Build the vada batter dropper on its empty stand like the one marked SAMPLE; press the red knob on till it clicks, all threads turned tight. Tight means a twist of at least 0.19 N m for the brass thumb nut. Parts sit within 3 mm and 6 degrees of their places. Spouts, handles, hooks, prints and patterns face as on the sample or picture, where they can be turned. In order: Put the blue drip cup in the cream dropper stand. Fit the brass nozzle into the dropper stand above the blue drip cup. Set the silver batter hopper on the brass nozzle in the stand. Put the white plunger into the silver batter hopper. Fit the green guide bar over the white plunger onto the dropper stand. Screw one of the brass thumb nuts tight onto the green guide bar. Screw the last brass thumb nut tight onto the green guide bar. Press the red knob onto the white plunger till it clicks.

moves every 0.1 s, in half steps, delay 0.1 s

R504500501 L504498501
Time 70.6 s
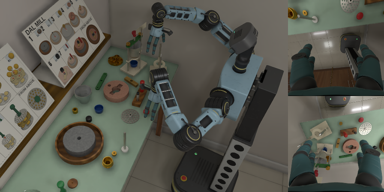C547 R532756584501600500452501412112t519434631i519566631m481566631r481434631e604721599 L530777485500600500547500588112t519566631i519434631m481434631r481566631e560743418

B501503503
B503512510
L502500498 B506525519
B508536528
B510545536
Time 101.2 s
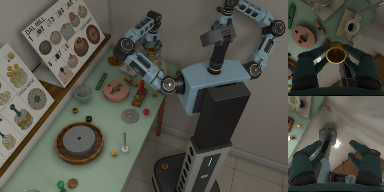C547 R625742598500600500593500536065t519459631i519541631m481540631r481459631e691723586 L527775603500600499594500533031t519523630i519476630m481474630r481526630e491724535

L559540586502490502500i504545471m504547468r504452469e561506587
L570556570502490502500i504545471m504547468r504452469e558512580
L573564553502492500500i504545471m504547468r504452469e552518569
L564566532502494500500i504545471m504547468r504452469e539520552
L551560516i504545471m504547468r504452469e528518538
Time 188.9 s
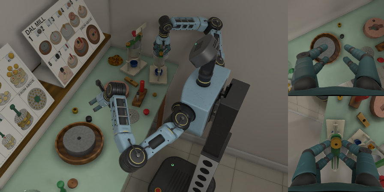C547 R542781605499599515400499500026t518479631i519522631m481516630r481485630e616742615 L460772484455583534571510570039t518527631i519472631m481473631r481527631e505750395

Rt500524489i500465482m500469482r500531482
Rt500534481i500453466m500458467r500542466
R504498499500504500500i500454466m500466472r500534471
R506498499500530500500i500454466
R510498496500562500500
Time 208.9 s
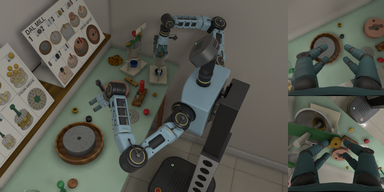C547 R539781599487599492544499410035t519475631i519526631m481525631r481475631e620741614 L460772484455583534571510570039t518527631i519472631m481473631r481527631e505750395

R517500483500340502500e482496501
R520500487500340502500
R523500492500340500500
R524500496500340500500
R524498500500340500500e476492500
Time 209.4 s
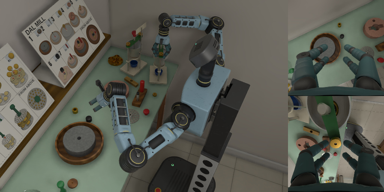C547 R542782596501599485600499495035t519475631i519526631m481525631r481475631e617741615 L460772484455583534571510570039t518527631i519472631m481473631r481527631e505750395

R523498504500340502500e478492500
R522500509500340502500e480492499
R518500511500340500500
R515500516500340500500
R511500518500340500500
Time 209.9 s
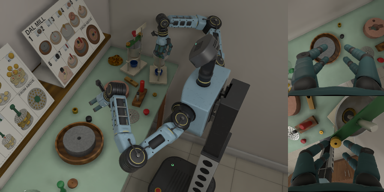C547 R546782598514599493552499586035t519475631i519526631m481525631r481475631e613740615 L460771484455583534571510570039t518527631i519472631m481473631r481527631e505750395

R507500519500340500500
R503502518500348500500e496502501
R501502516502368500500e500500500
R498500512502398500500t500509500i500490500m500490500r500509500e502498500
R499500508500438500500t500506499i500490498m500490498r500509498
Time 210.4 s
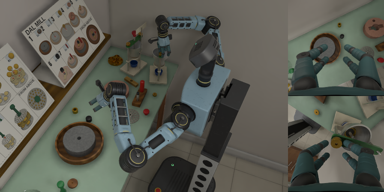C547 R546782602514599507460499592032t519476631i519524631m481524631r481476631e613740615 L460772484455583534571510570039t518527631i519472631m481473631r481527631e505750395

R501500504500468500500t500502500i500497500m500498500r500502500
Rt500502500m500495500r500505500
Rt500499501
hold
Rt500504499i500493498m500494498r500505498
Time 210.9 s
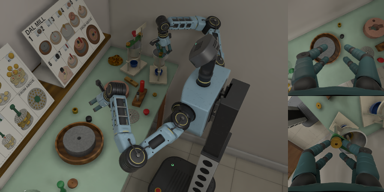C547 R546782603513599509448499585026t519480631i519522631m481515631r481484631e613741615 L460772484455583534571510570039t518527631i519472631m481473631r481527631e505750395

Rt500518492i500472488m500476488r500523488
Rt500530484i500457473m500462473r500538474
R501498496500512500500t500532481i500453466m500462469r500538469
R503498491500538500500m500468473r500532474
R504498487500572500500t500531482i500453465m500468473r500533473
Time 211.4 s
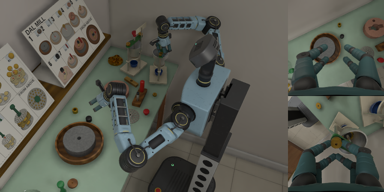C547 R546782602513599508453499588020t519483630i519519631m481504626r481495626e613741615 L460771484455583534571510570039t518527631i519472631m481473631r481527631e505750395

R503498481500610500500
R500498478500638500500e498492498
R498498476498654500500
R492498477498660500500
R488498478498664500500
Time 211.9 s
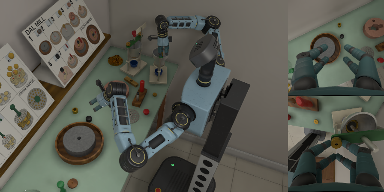C547 R546782599515599495536499593020t519483630i519519631m481504626r481495626e613740615 L460771484455583534571510570039t518527631i519472631m481473631r481527631e505750395

R483498483500664500500
R481498485500664500500e518500499
R478498491500664500500e520498499
R477498496498664500500e522500498
R478498502498664500500e522502498
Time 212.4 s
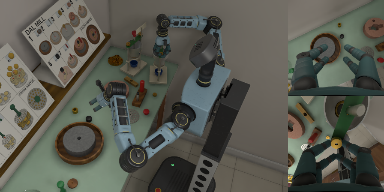C547 R542782596503599485599499510020t519483630i519519631m481504626r481495626e616740615 L460771484455583534571510570039t518527631i519472631m481473631r481527631e505749395

R479498506498664500500e522502498
R481498509500656500500e518498497
R485498510500636500500
R489498510500604502500
R495496505500566502500
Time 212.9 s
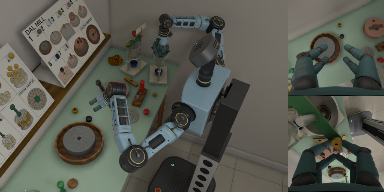C547 R539783598490599489569498427020t519483630i519519631m481504626r481495626e619740614 L460772484455583534571510570039t518527631i519472631m481473631r481527631e505750395

hold
R500498500
hold
hold
hold
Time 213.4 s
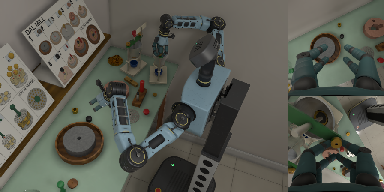C547 R538782598487599491552499415020t519483630i519519631m481504626r481495626e620741614 L460771484455583534571510570039t518527631i519472631m481473631r481527631e505750395

R500498500500510500500
R498498500500522500500
R498498502500536500500
R499498504500546500500
R499498504500546500500
R499498504500540500500
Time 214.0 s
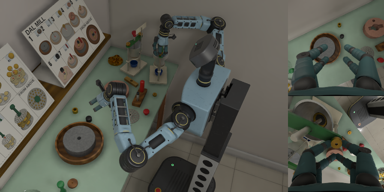C547 R538783599486599493535499407020t519483630i519519631m481504626r481495626e620741614 L460771484455583534571510570039t518527631i519472631m481473631r481527631e505750395

R500498502502528500500
hold
hold
hold
Rt500531483i500453464
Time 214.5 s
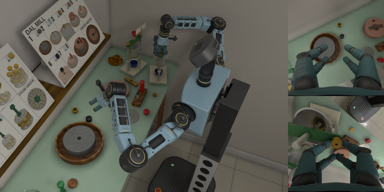C547 R538783600485599496521499402020t518483630i519519631m481504626r481495626e620741614 L460771484455583534571510570039t518527631i519472631m481473631r481527631e505750395

hold
R500498498500502500500
R500498500500514500500
R500498502500528500500
R501498504500540500500
R501498504500542500500
R501496504500532500500
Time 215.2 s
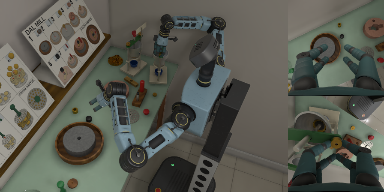C547 R538783601485599498506499400020t518483630i519519631m481504626r481495626e620741614 L460771484455583534571510570039t518527631i519472631m481473631r481527631e505750395

hold
R500498500
hold
hold
hold
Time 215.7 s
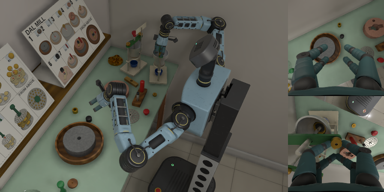C547 R538783601485599499498499400020t518483630i519519631m481504626r481495626e620741614 L460771484455583534571510570039t518527631i519472631m481473631r481527631e505750395

R500496498t500517493i500472486m500482488r500518489
Rt500500501i500499500m500499500r500499500
Rt500498500i500502500m500502500r500498500
Rt500496500i500504500m500504500r500496500
Rt500494500i500506500m500512502r500490502
Rt501492500i500506500m500514503r500487503
R504498499t501496500i500502500m500514503r500487503
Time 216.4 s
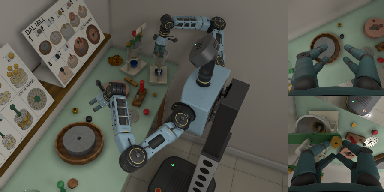C547 R537782601485599499497499400029t518478630i519523631m481509627r481490627e620741614 L460772484455583534571510570039t518527631i519472631m481473631r481527631e505750395

Rt501499500m500510502r500490502
Rm500507502r500494502
Rm500504501r500496501
R502490500
R502472498
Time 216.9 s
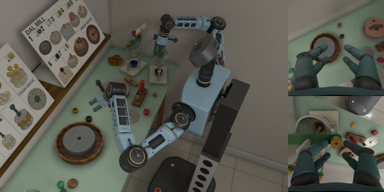C547 R537782601485599499497499400035t519475631i519526631m481524631r481476631e620741614 L460772484455583534571510570039t518527631i519472631m481473631r481527631e505750395

R501450496500502500500e493476495
R499434494
R495434483500506500500t500497500i500503500m500504500r500496500
R488446463502508498500
R480470442501512496500
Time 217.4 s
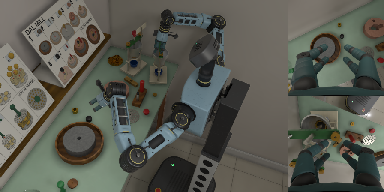C547 R537772600485599499495499400037t519474631i519526631m481526631r481474631e618736613 L460771484455583534571510570039t518527631i519472631m481473631r481527631e505750395

R473502421501516496500
R471536408499518496500
R474570401500520498500e448478492
R482602404500520500500e451490496
R494628412500518502500e455502499
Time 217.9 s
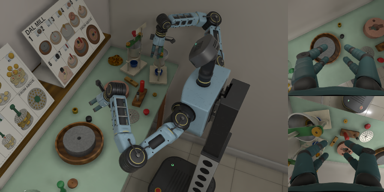C547 R531776584488599502484500401040t519472631i519528631m481528631r481472631e608730611 L460772483455583534571510570039t518527631i519472631m481473631r481527631e505750395

R502646427499512504500e460518504
R509658444499508504500e461530508
R512662462499504504500e463536510
R512662476499504504500
R510652486
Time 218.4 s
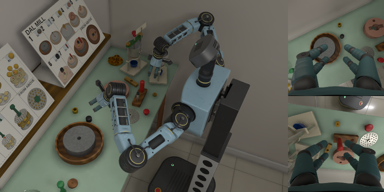C547 R531802573486599504477501403040t519472631i519528631m481528631r481472631e601733612 L460771483455583534571510570039t518527631i519472631m481473631r481527631e505750395

R509636492e467566511
R508616497e476568512
R506596501e484568511
R507570503500502502500e491554508
Re499536504
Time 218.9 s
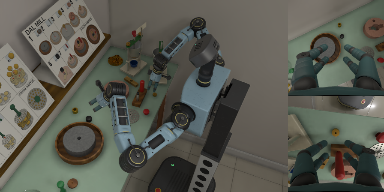C547 R531827571486599504476500403040t519472631i519528631m481528631r481472631e594744614 L460772483455583534571510570039t518527631i519472631m481473631r481527631e505749395

hold
hold
hold
R502500500
hold
R502512500
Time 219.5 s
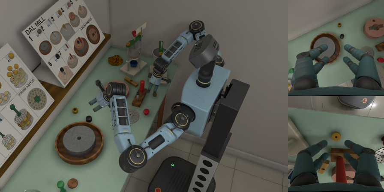C547 R532833571485599504475500403040t519472631i519528631m481528631r481472631e594749615 L460772483455583534571510570039t518527631i519472631m481473631r481527631e505750395

R502532498e492528501
R502548498t500502500i500495499m500496499r500504499e490538502
R502550498t500510498i500484496m500484496r500516496
R502540500t500504500i500493499m500493499r500507499
R502526500t500512497i500482495m500482495r500518495
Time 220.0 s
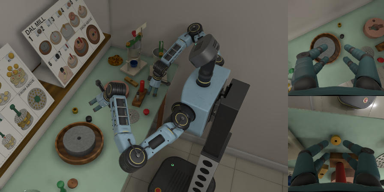C547 R532840571485599504475500403025t519478630i519519629m481519629r481481629e593754615 L460772484455583534571510570039t518527631i519472631m481473631r481527631e505750395

R502516500t500506501i500504502m500496502r500504502
Rt500497501m500500502r500500502
Rm500502503r500498503
Rt500501500i500497500m500500501r500499501
Rt500517494i500477491m500480491r500520491
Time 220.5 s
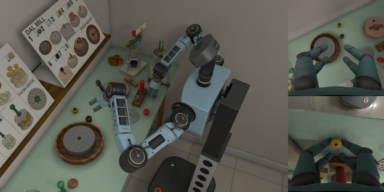C547 R532842571485599504475500403029t519477631i519522631m481516631r481484630e592755615 L460772483455583534571510570039t518527631i519472631m481473631r481527631e505750395

Rt500529487i500461479m500465478r500535478
Rt500529485i500460474m500464474r500536474
Rt500528485i500458472r500529478
Rt500528486i500457471m500470478r500529478
R502488500t500529485i500456470m500470476r500530477
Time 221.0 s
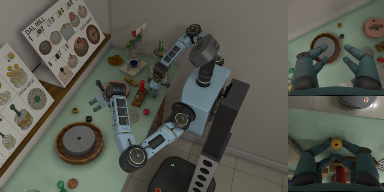C547 R532842571485599504475500403020t519483629i519519630m481505626r481495626e592755615 L460772483455583534571510570039t518527631i519472631m481473631r481527631e505750395

R502470500i500456469m500469476r500531476
R502446502500494500500t500529484i500455467m500469474r500531475
R502422502500482500500t500530484m500468474r500532474
R502402502500468500500i500454466m500468473
R502380502500456500500
